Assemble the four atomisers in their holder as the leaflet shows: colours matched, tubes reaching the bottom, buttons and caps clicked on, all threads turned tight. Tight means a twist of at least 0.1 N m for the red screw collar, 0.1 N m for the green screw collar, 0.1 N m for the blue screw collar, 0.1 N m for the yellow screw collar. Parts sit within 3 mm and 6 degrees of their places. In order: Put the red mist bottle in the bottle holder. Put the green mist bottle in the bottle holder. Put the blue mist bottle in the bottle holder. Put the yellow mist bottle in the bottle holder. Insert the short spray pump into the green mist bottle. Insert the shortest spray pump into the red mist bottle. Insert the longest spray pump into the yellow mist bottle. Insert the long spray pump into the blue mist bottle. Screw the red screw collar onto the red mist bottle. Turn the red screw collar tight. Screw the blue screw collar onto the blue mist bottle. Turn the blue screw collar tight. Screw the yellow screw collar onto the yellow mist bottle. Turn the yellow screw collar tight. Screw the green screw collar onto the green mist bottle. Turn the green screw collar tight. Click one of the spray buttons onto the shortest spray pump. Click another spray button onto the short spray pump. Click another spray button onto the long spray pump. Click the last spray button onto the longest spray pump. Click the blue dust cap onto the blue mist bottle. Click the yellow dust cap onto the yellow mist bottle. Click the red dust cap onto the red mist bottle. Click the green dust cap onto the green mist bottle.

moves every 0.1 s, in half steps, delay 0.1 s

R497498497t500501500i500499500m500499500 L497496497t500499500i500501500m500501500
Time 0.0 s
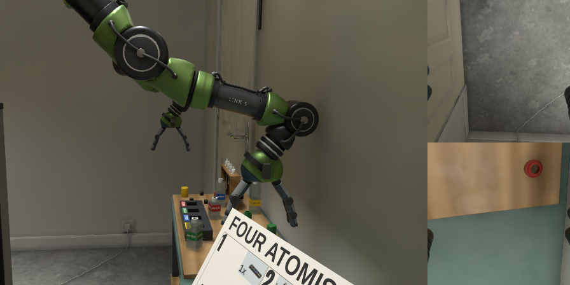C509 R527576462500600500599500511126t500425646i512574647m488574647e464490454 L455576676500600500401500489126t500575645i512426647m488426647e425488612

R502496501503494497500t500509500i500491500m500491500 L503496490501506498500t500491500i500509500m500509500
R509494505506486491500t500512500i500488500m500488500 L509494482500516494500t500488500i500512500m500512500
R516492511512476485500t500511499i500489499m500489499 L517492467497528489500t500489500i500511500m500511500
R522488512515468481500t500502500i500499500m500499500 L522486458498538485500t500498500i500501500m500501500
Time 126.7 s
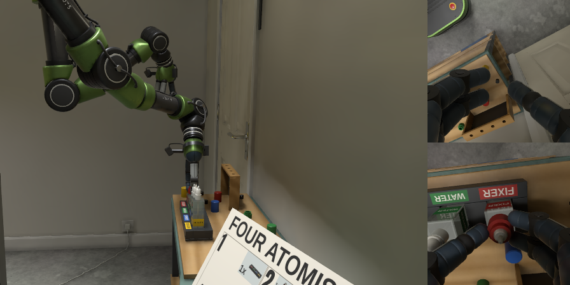C509 R486584545500600500491500600017t500482645i512517646m488516646e433496501 L458527607500600500544500590017t500518645i512483647m488484646e381517565

R497498497500616500500t500507498m500495498
R497498497500618500500t500508497i500493498
R497496497502618501500t500509497i500492498m500494498
R497496497501620503500
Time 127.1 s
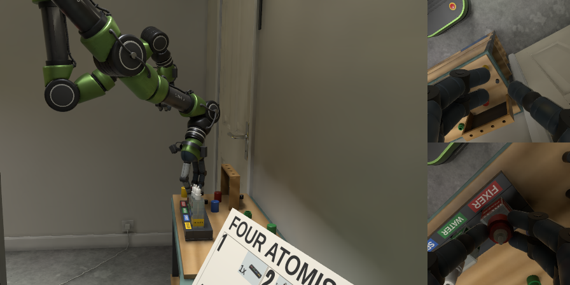C509 R486584546501600500553499585017t500483645i512517646m488516646e442488504 L458527607500600500544500590017t500518645i512483647m488484646e381517565

R497498497501620503500
R498498499501620503500
R498498499502620501500
R499498497502620501500
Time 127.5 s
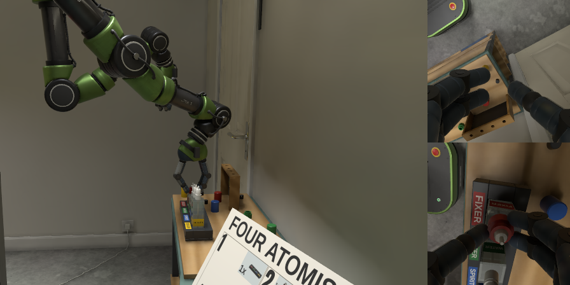C509 R486584546501600500596500529016t500483644i512517646m488516646e444490499 L458527607500600500544500590017t500518645i512483647m488484646e381517565

R497498497502620501500
R499498497502620501500
R498500499502620501500
R498500499503620499500
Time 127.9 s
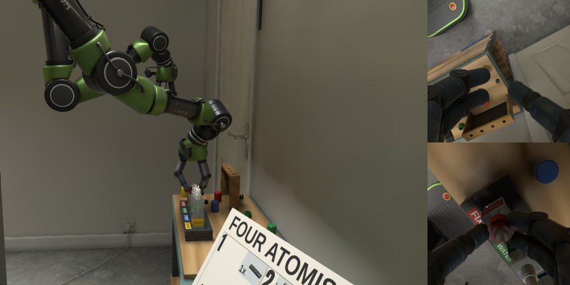C509 R486584546500600499595500467016t500483644i512517647m488516646e437500488 L458527607500600500544500590017t500518645i512483647m488484646e381517565

R498500499503620499500
R499498497503618499500
R499498497502618501500
R499500497500618500500
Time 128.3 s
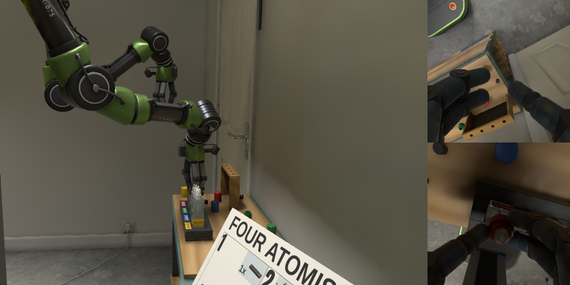C509 R486584546500600500542500409016t500483644i512517647m488516646e427508479 L458527607500600500544500590017t500518645i512483647m488484646e381517565

R498500499501620498500i500491496
R498500499501618498500
R498500499503612497500
R500498500503580497500
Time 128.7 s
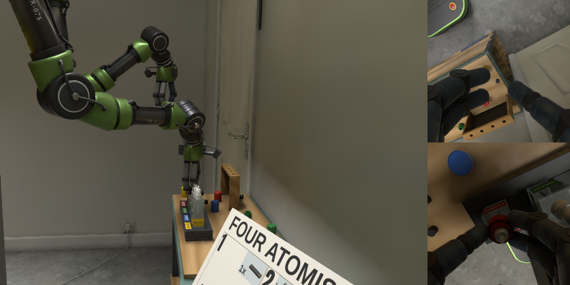C509 R486584546499600499472499404016t500483644i512517646m488516646e417512474 L458527607500600500544500590017t500518645i512483647m488484646e381517565

hold
Rt500505499i500494498m500496499
R498498499500504500500
hold
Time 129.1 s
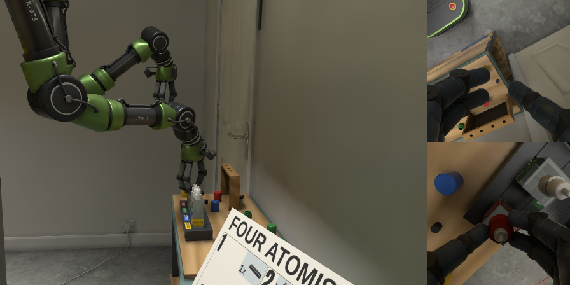C509 R486584546500600500441500419016t500483645i512517646m488516646e414513473 L458527607500600500544500590017t500518645i512483647m488484646e381517565

Rt500506498
hold
Rt500503499i500497499m500498499
Rt500501500i500499500m500499500
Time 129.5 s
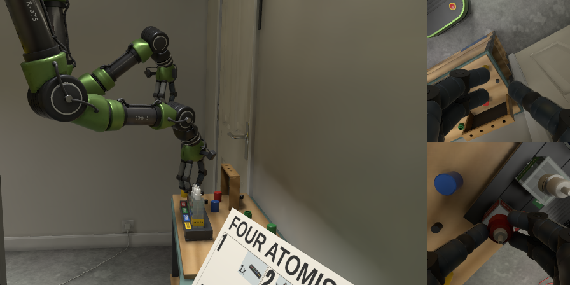C509 R486584546500600500441500420017t500482645i512517646m488516646e414513473 L458527607500600500544500590017t500518645i512483647m488484646e381517565

Rt500499500i500501500m500501500
Rt500497500i500503500m500503500
Rt500497500m500503500
hold
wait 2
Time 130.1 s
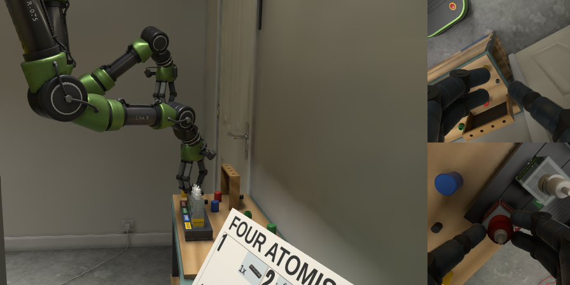C509 R486584546500600500441500420024t500479645i512520646m488519646e414513473 L458527607500600500544500590017t500518645i512483647m488484646e381517565

R499500497500482500500
R497500497500446500500
R497498497500412500500
R496498499500386500500
